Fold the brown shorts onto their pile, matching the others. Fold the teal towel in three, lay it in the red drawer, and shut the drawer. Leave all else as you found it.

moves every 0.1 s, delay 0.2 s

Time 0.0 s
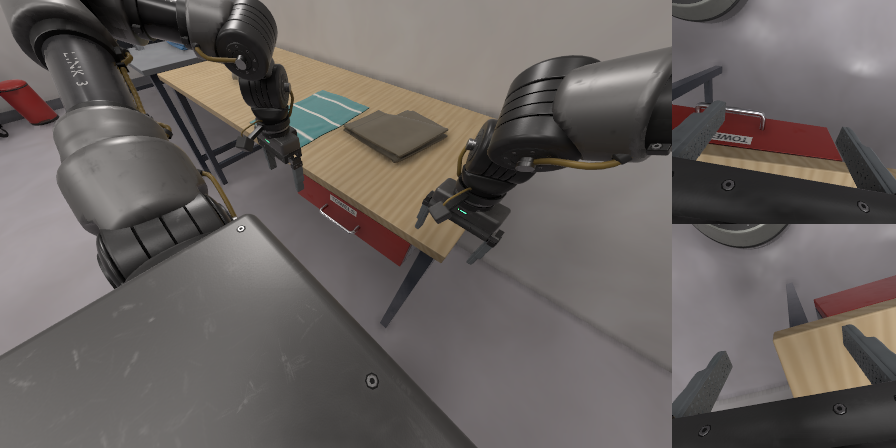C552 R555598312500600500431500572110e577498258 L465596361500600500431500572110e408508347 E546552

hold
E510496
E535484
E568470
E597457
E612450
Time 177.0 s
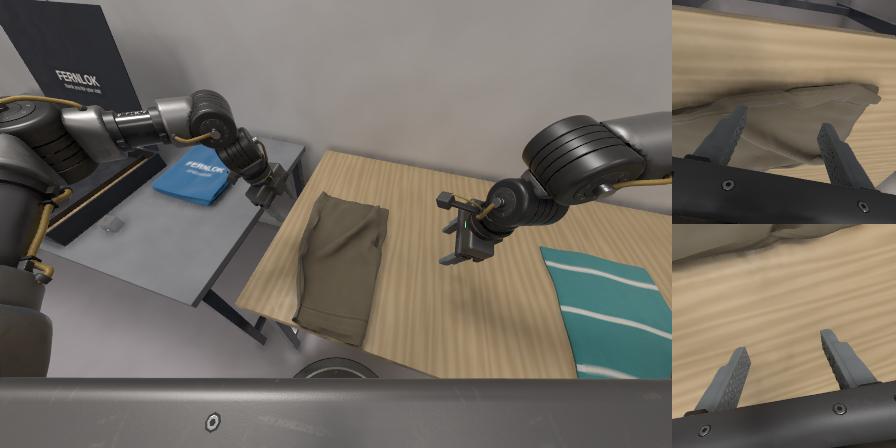C552 R563612318490596525529479593071e627524299 L463621356530595508532482593070e393543317 E500552

hold
hold
R489509507498500503500 L504507499500500506500
R478518514497500505500 L509514497500499512500e533495513
R474522517496499506500 L513517498500499515500e542493515
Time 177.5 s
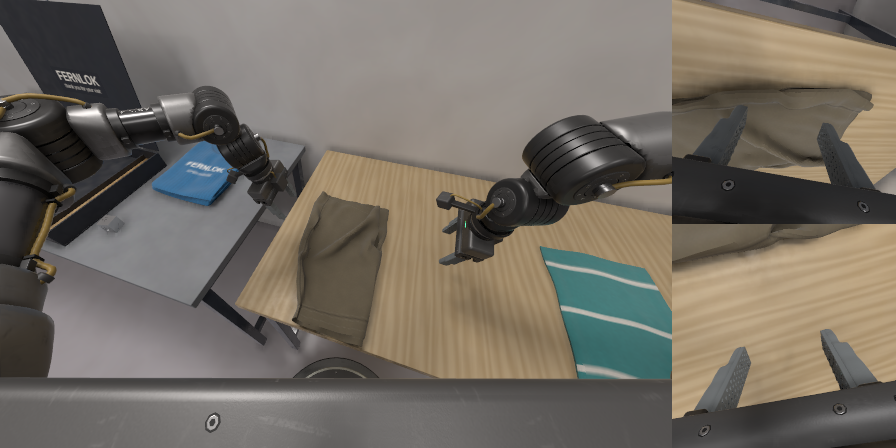C552 R563613318489596525529479593071e626526300 L463621357529595508529483594070e395543318 E500552

R474521517496499507500 L513517498500499515500e544490513
R474520515496499507500 L512516496500499514500e547491511
R473519514497500506500 L512514495500499514500e551491509
R473519515497500506500 L511515496500499514500e551492506
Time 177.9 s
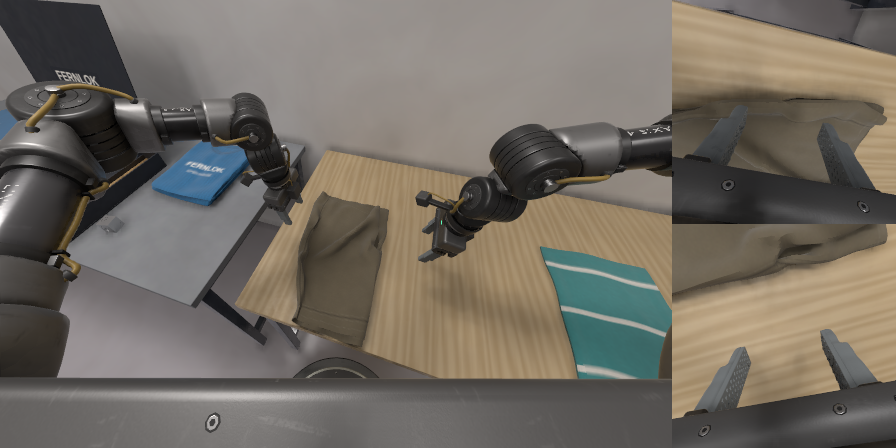C552 R551622325480596519530488595071e621535306 L468628355508599508531490595070e414540324 E500552

R473520517496499507500 L511516497500499514500e553494503
R473520517496499507500 L512515497500499515500
R474520515497500506500 L512514496500499514500e553504498
R478521510498500504500 L509515497501499508500e538504497
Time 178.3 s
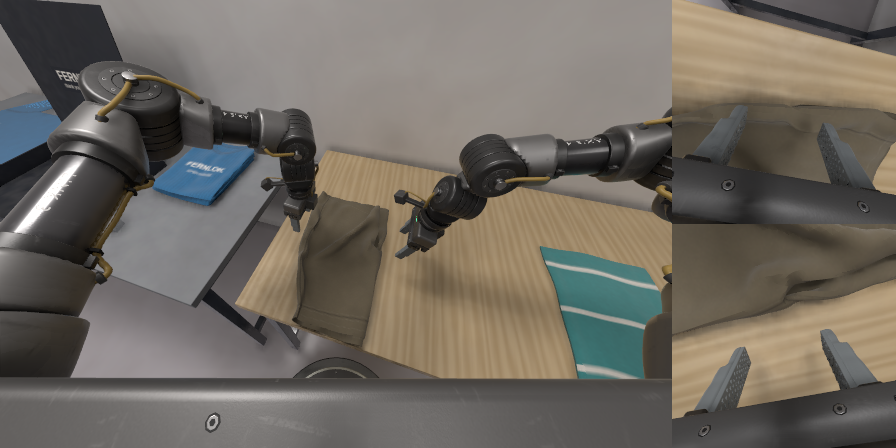C552 R540631332472595512530496595071e615544312 L473635354487599507531497595070e438538326 E500552

R481523506 L506517498
R482524505 L504518497
R484522505 L504517498
R491513503 L503511499
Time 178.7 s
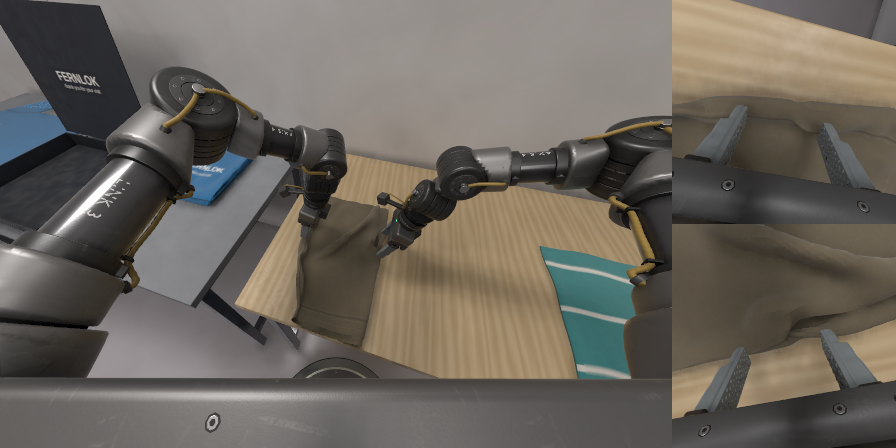C552 R530640337467594510529501596071e607552317 L477642353477597508530500595070e448542325 E500552

hold
R500500499
hold
hold
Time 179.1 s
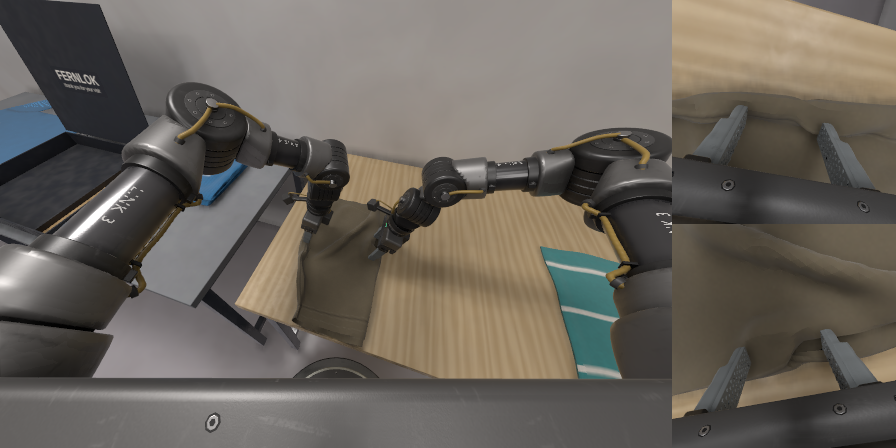C552 R527645338467594510530500596071e605555317 L478646353477597508530499595070e449544325 E500552

hold
hold
R500499500
hold
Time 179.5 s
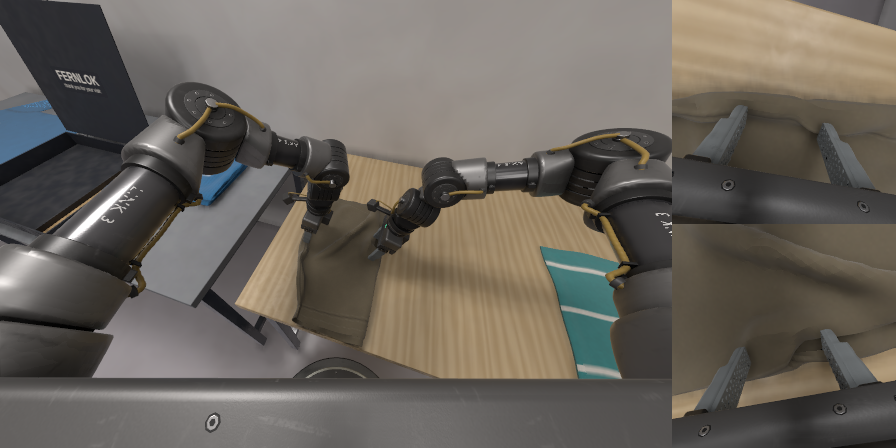C552 R527645337467594510530500596071e605555317 L478646353477597508530499595070e449544325 E500552

hold
hold
R500502500 L500501500
R500504500 L500503500
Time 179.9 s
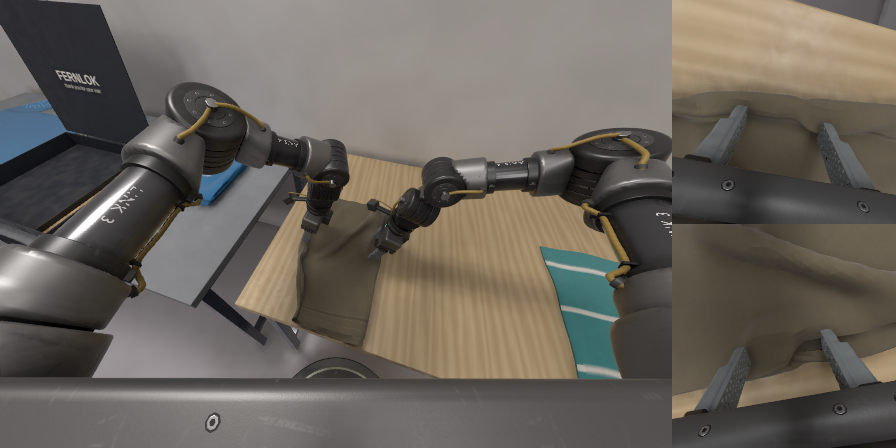C552 R527645338467594510530500596071e605555318 L478646353477597508530499595070e449544325 E500552

R500505500 L500505500
R500505500 L500506500499500500500
R500506500 L500506500
R500506500 L501505500
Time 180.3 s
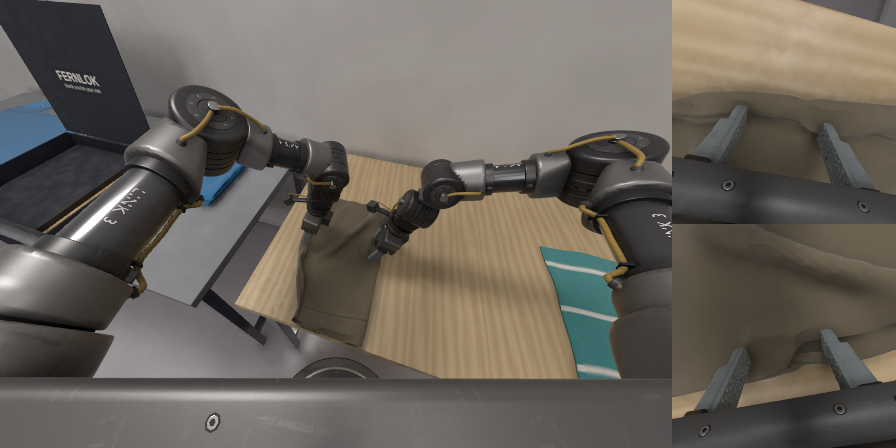C552 R527647338467594510530500596071e604556318 L478647353477597507530500595070e449546325 E500552

R500505500 L501505501
R500505500 L500505500
R500505500 L499505500
R500503500
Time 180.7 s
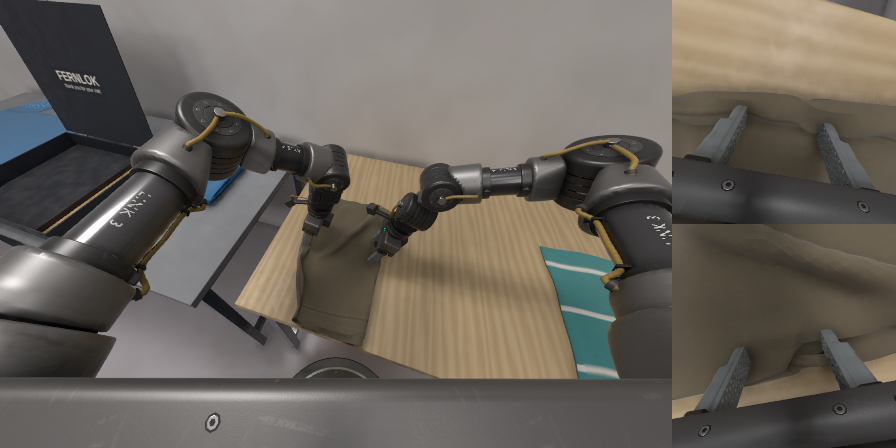C552 R527650338467594510530500596071e604558318 L478650353477597507530500595070e450547325 E500552

hold
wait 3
R500501500 L500501500
R500502500 L500502500
L499503500
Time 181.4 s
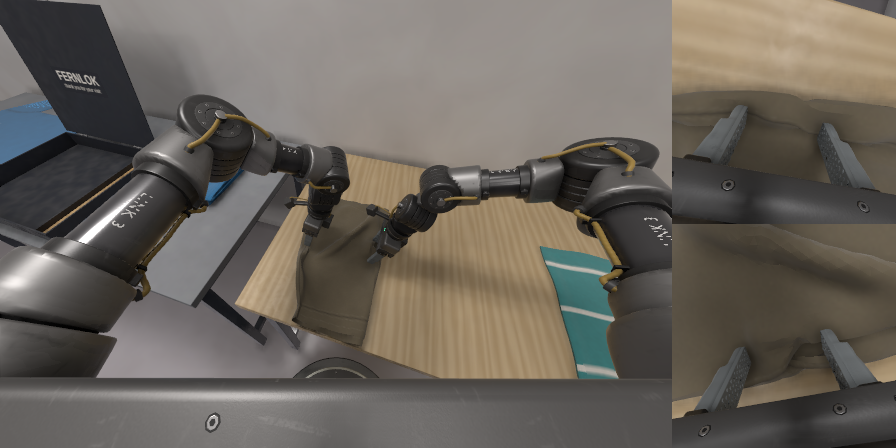C552 R527650338467594510530500596071e604558318 L478650353477597507530500595070e450548325 E500552

R499502500501500500490 L499503500500500501490
R499502501501500500490 L499502500500500501490
R500502501500500499490 L499502500500500500490
R500502501 L500503501500500500495
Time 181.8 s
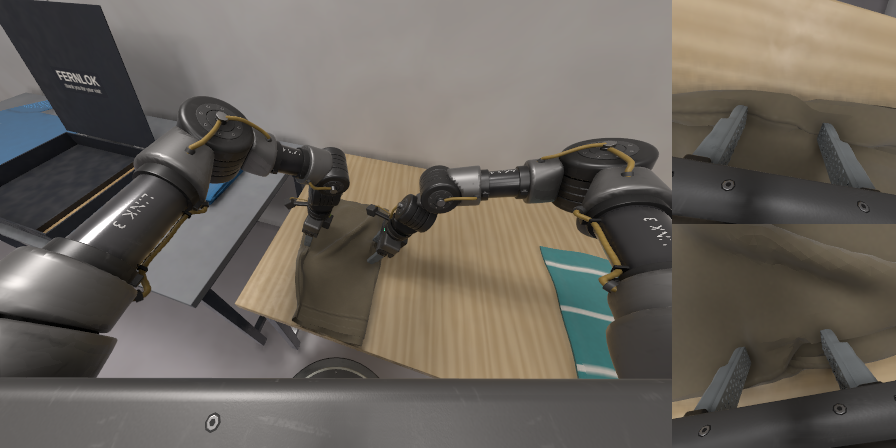C552 R527651338467594510530500596061e604559318 L478651353476597507530500595067e451549325 E500552

hold
R500503501
R500503501501500500490 L499503500499500500490
R499502501501500500490 L499503500499500500490
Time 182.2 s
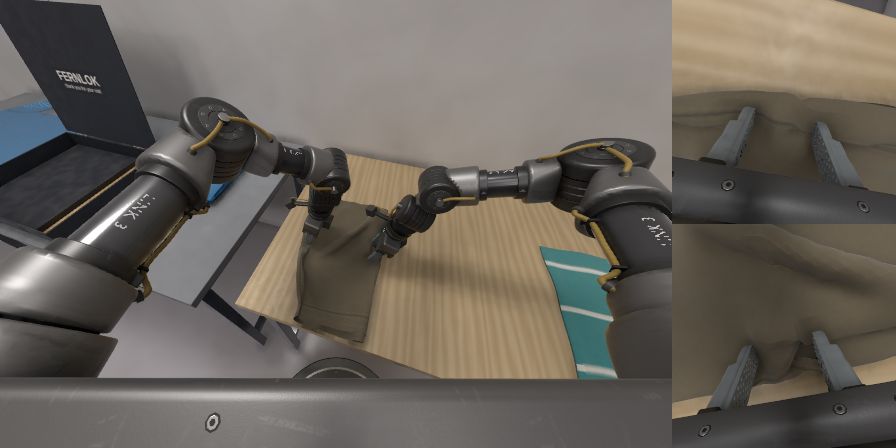C552 R527651338468594510530500596056e604559318 L478651353476597507530500595056e451549325 E500552

R500503501500500500496 L500503500500500500494
hold
hold
hold
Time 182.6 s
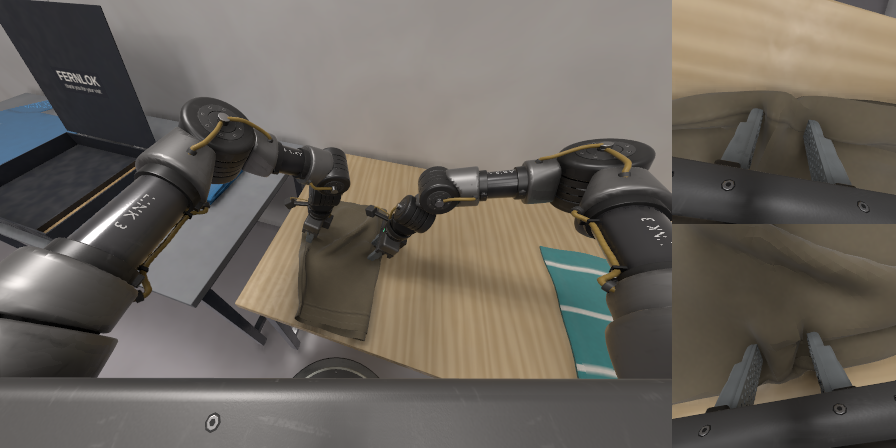C552 R527651338467594510530500596046e604559318 L478651353476597507530500595042e451549325 E500552

R500503502501500500490 L499503500499500500490
R500503502501500500490 L499504500499500500490
R500503501500501499494 L500503501500500500495
R500504501
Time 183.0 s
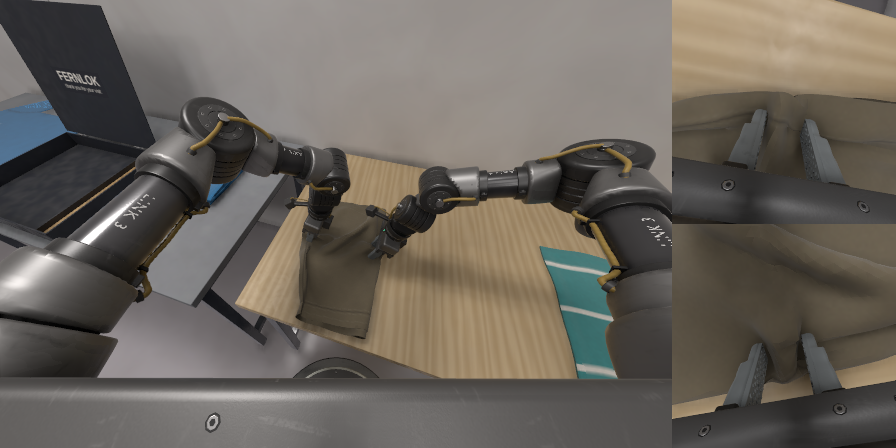C552 R527651338467594510529500596033e604559318 L478651353476597507530500595032e451549326 E500552

hold
L499504500
R500503501501500500490 L499504500499500500490
R500503501501500500490 L500503500499500500490
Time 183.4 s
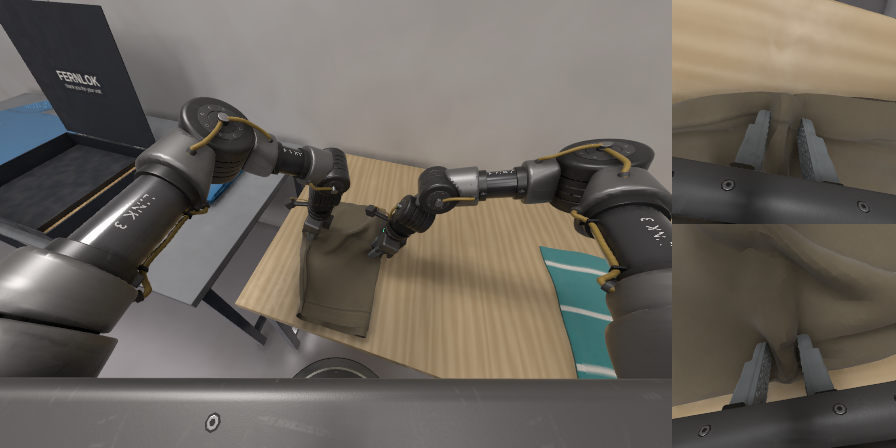C552 R527651338467594510530500595028e604559318 L478651354476597508530500595028e451549326 E500552

R500504501500500500493 L500503500500500500492
L499504500
hold
R501504501500500499493 L499503501499500500500
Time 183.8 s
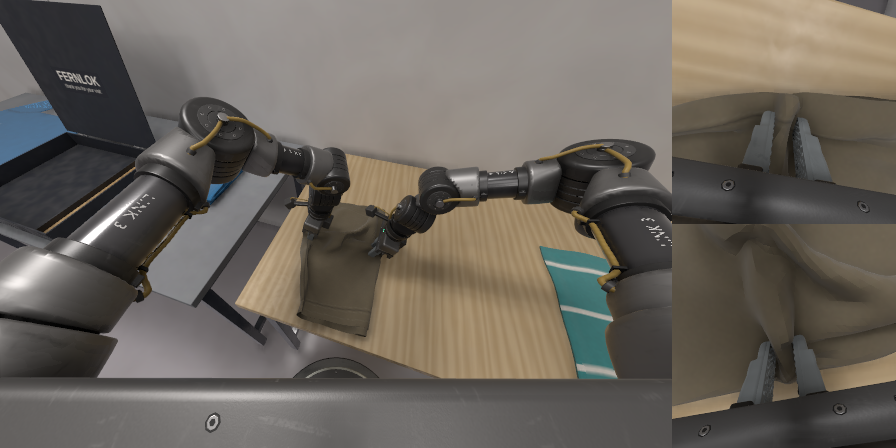C552 R526651338467594510530500595015e604559318 L478651353477597508530500595014e450549326 E500552

R501504501500500499493 L499503501499500500493
R501504501500500499494 L499504501499500500493
R502504501500500499494 L499504500500500500494
R502504501500500500495 L499504500500500501494
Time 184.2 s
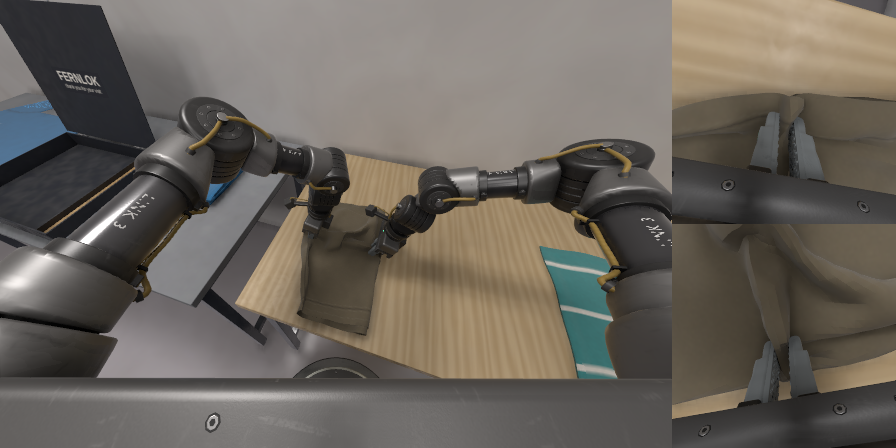C552 R526651338467594511530500595009e604559318 L478651353477597507530500595011e450549326 E500552

R501504501500500500495 L500504500499500501495
R501504500500500499495 L500504500499500500495
L500504501499500500495
hold
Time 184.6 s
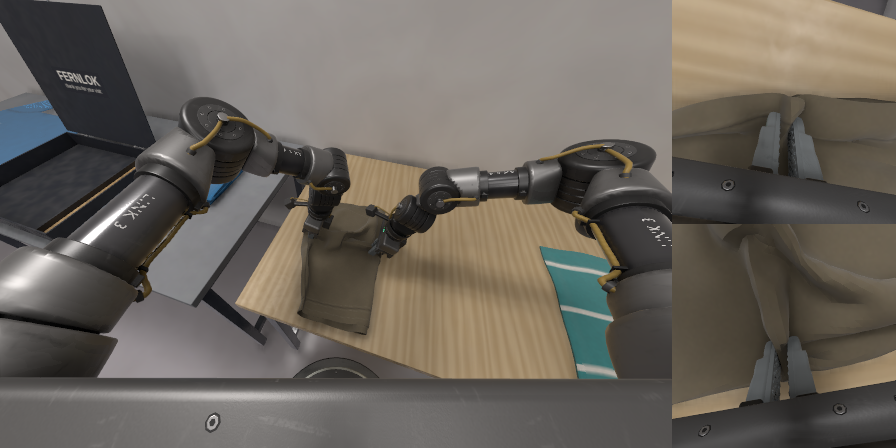C552 R526651338467594511530500595009e604559318 L478651353476597507530500595009e450549326 E500552

R502504501
L500504500
hold
hold
L500503500
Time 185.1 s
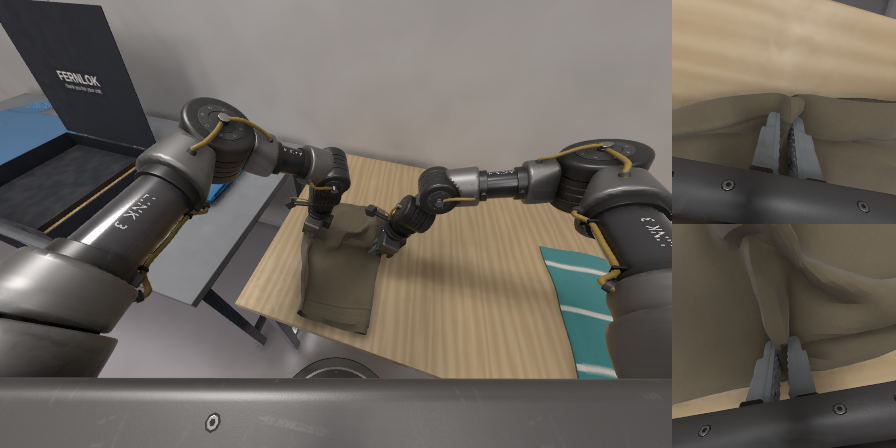C552 R526651338467594511530499595009e604559318 L478651353476597507530500595009e451549326 E500552

R502503500
R502502500 L500502501
R501500501 L500500501
R501490501 L500490500
R501479500 L499479500
R501472500 L499473500500500500500
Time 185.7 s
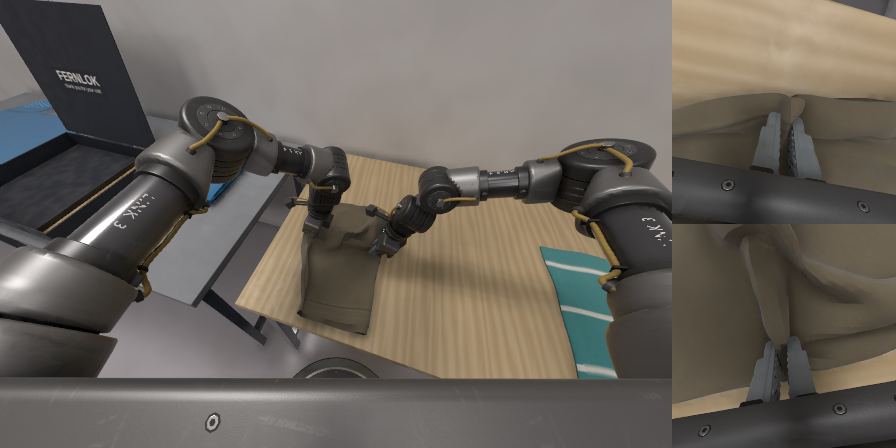C552 R527650338467594511530500595009e604558318 L478650353476597507530501595008e450547325 E500552

R500471499 L499471500
R500472499 L499472500
R500472500 L499472500
R501472500 L499472501e498477497
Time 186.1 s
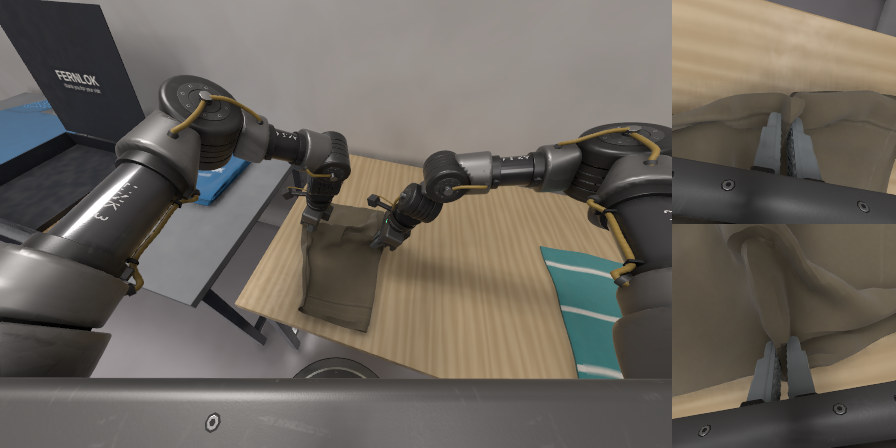C552 R527638338467594511530499595008e605550318 L478638353477597507530500595008e448539325 E500552

R500472500 L500472500e501473495
R500472499 L500472499e502472494
R500472500 L499472500e500475494
R500472500 L499472500e499477494
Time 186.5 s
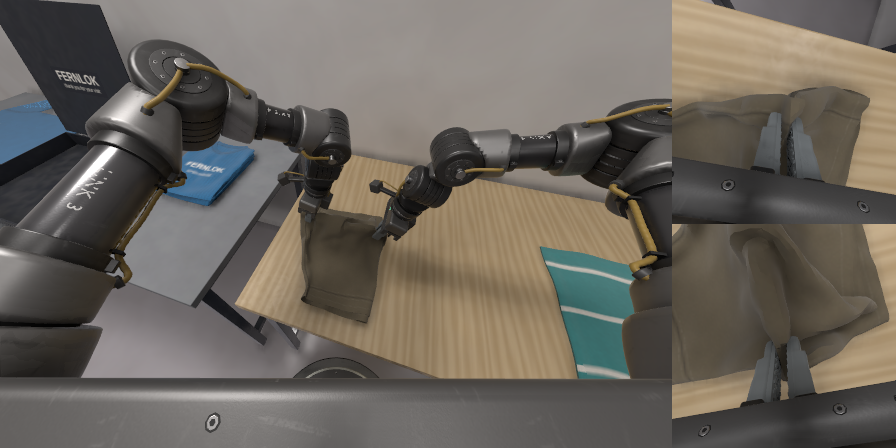C552 R527626338467594511530499595008e606541316 L478626353477597507530500595008e447528323 E500552

R500473500 L499473500
R501472500 L499472500e500477492
R501472500 L500472500e502474490
R500472499 L500471500e502476490
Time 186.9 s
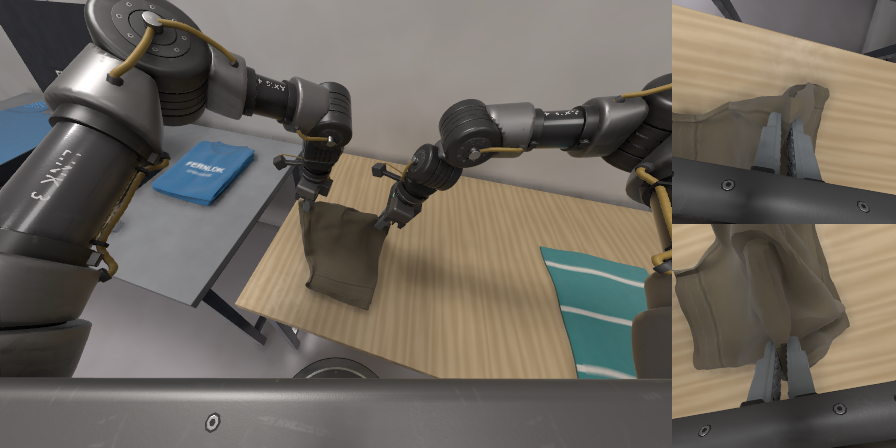C552 R527614338467594511530499595008e607533315 L478614353477597507530501595008e447518320 E500552

R500472499 L500472500e500480491
R500472500 L499473500
R500472500e500480494 L499472500
R501472500e500479493 L500472500e503479489
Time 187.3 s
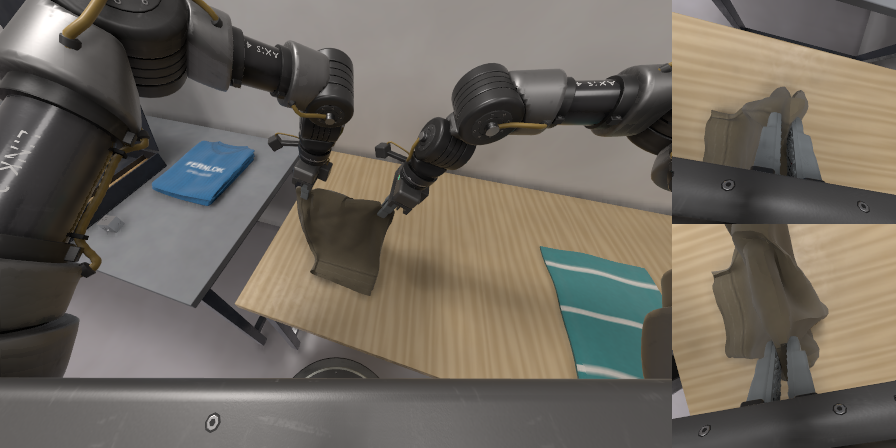C552 R527602338467594511530499595008e607525313 L478602353477597507530500595008e447508316 E500552

R501472499e500480493 L500472500e505476486
R500472499 L500472500e504479486
R500472500 L499472500e503482488
R500472500 L499472500
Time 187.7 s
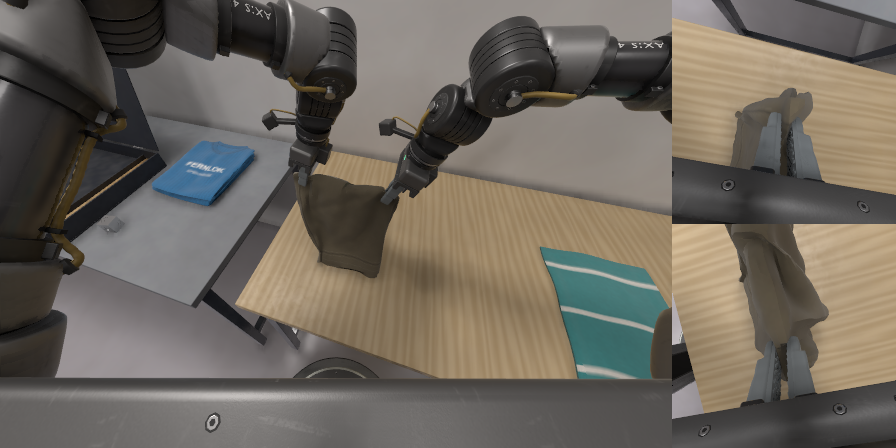C552 R527590338467594511530499595008e607517310 L478590353477597507530500595008e449500311 E500552

R500471500 L499472500
R500472499 L500472500e506484486
R501474499 L500474500e508482484
R501484499 L500484500e506489489
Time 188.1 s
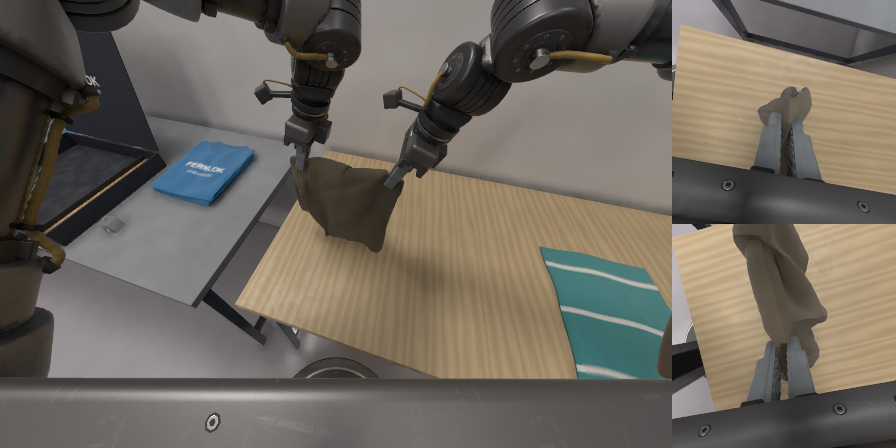C552 R527578338467594511530499595008e607509306 L478578353477597507530501595008e450492305 E500552

L500494500
R500500501
hold
hold
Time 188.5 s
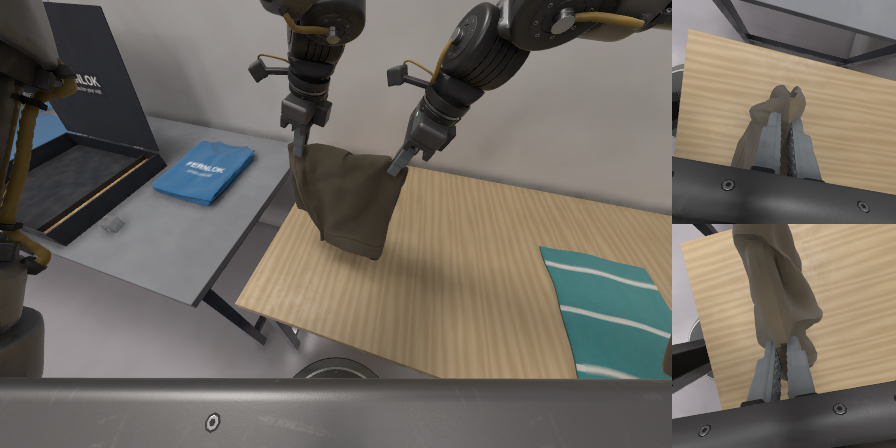C552 R527572338467594511530499595008e606507306 L478572353477597507530501595008e452489303 E500552

hold
hold
hold
hold
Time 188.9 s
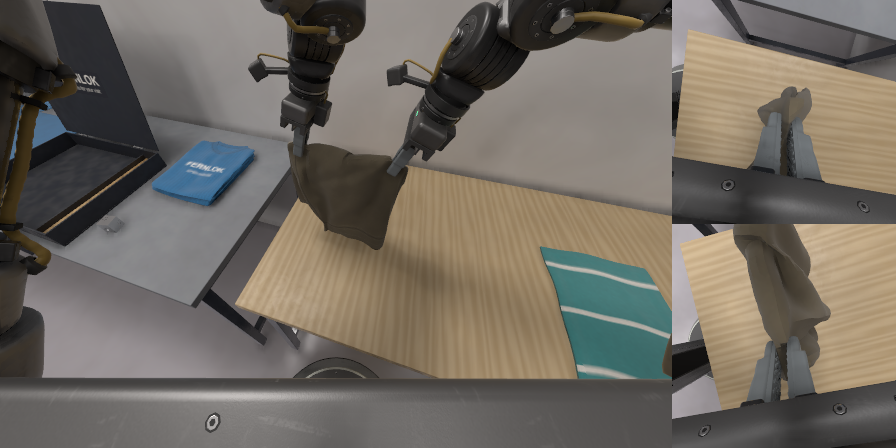C552 R527572338467594511530499595008e606507306 L478572353477597507530501595008e452489303 E500552

hold
hold
hold
hold
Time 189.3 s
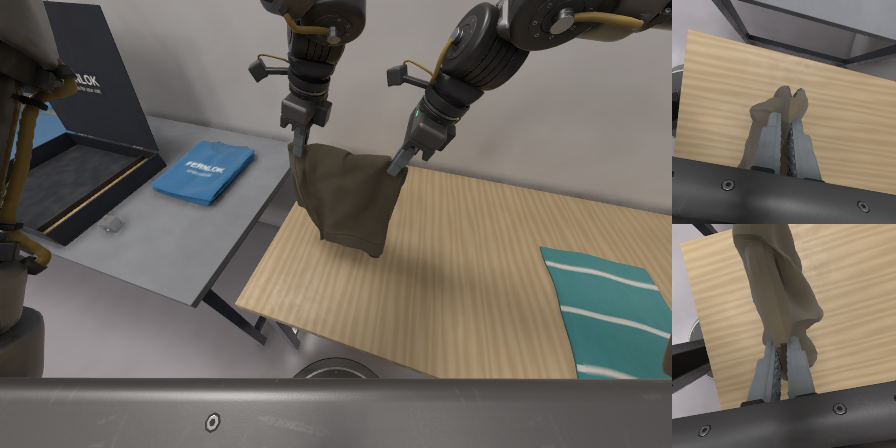C552 R527572338467594511530500595008e606507305 L478572353477597507530501595008e452489303 E500552

hold
hold
hold
hold
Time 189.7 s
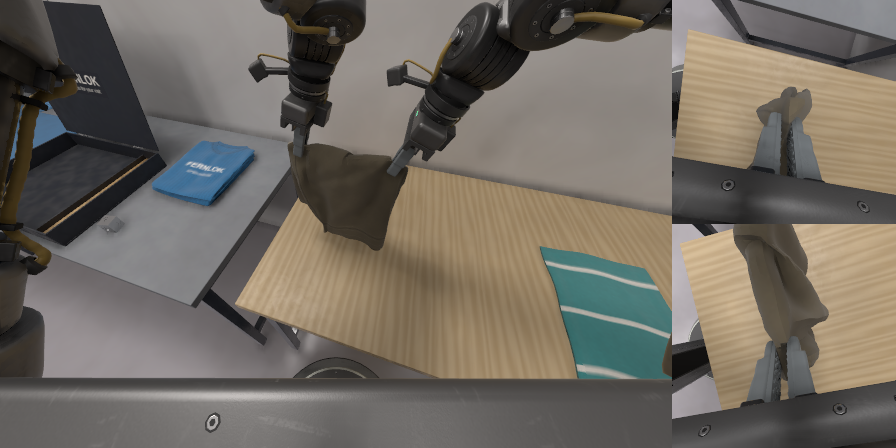C552 R527572338467594511530500595008e606507306 L478572353477597507530501595008e452490303 E500552

hold
hold
hold
hold
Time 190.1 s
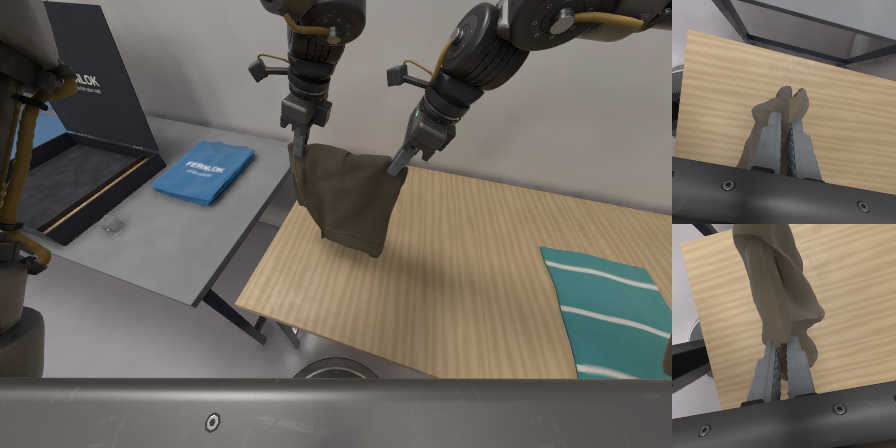C552 R527572338467594511530500595008e606507306 L478572353477597507530501595008e452490303 E500552

hold
hold
hold
hold
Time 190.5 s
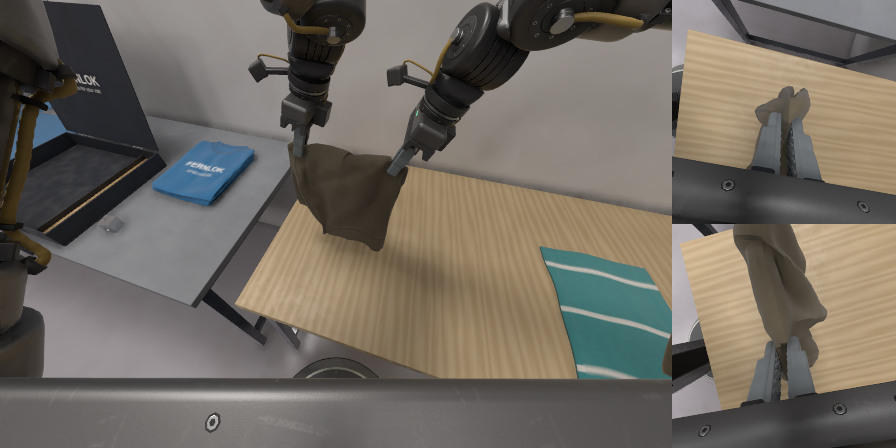C552 R527572338467594511530500595008e606507306 L478572353477597507530501595008e452490303 E500552

hold
hold
hold
hold
